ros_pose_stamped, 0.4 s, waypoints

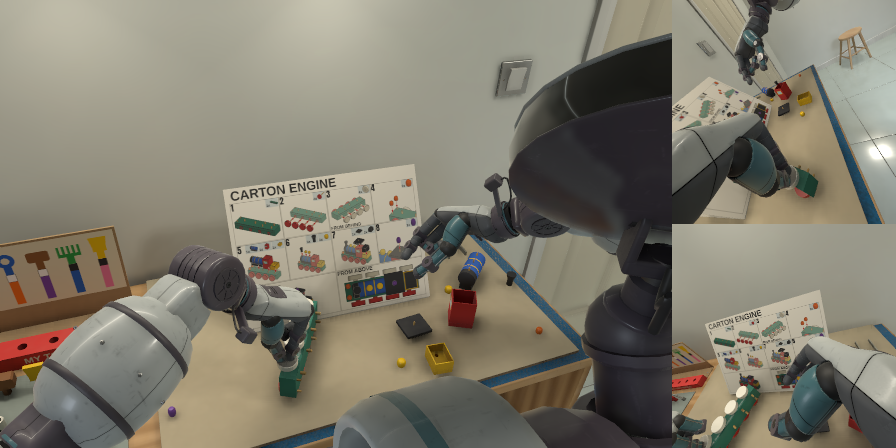R 625 -84 209, -3 75 -66, 97 -14 -21, 34, tips 22 20 154, 21 95 155, 9 55 92. L 569 183 109, 2 0 -100, -35 94 -1, 0, tips 18 -50 153, 26 -63 155, 9 -54 92. Base. Camera -66 326 822, 78 -28 -56, -33 -94 2
right_pose: {position: {x: 0.6246, y: -0.0838, z: 0.2086}, orientation: {x: -0.718, y: -0.561, z: -0.239, w: 0.336}}
right_gripper: {position: 0.0339}
right_thumb: {thumb_x: 0.0218, thumb_y: 0.0204, thumb_z: 0.1536}
right_index: {index_x: 0.0214, index_y: 0.0949, index_z: 0.1551}
right_middle: {middle_x: 0.0089, middle_y: 0.0545, middle_z: 0.0922}
left_pose: {position: {x: 0.5690, y: 0.1834, z: 0.1087}, orientation: {x: -0.178, y: 0.984, z: -0.001, w: 0.010}}
left_gripper: {position: 0.0000}
left_thumb: {thumb_x: 0.0178, thumb_y: -0.0496, thumb_z: 0.1532}
left_index: {index_x: 0.0256, index_y: -0.0630, index_z: 0.1545}
left_middle: {middle_x: 0.0089, middle_y: -0.0541, middle_z: 0.0921}
base: {forward: 0.0000, left: 0.0000, turn_left: 0.000}

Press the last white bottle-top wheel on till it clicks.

right_pose: {position: {x: 0.6266, y: -0.0832, z: 0.2076}, orientation: {x: -0.718, y: -0.561, z: -0.238, w: 0.337}}
right_thumb: {thumb_x: 0.0220, thumb_y: 0.0211, thumb_z: 0.1537}
right_index: {index_x: 0.0214, index_y: 0.0947, index_z: 0.1551}
right_middle: {middle_x: 0.0089, middle_y: 0.0545, middle_z: 0.0923}
left_pose: {position: {x: 0.5691, y: 0.1846, z: 0.1137}, orientation: {x: -0.177, y: 0.984, z: -0.002, w: 0.008}}
left_thumb: {thumb_x: 0.0213, thumb_y: -0.0515, thumb_z: 0.1531}
left_index: {index_x: 0.0253, index_y: -0.0648, index_z: 0.1546}
left_middle: {middle_x: 0.0089, middle_y: -0.0541, middle_z: 0.0922}
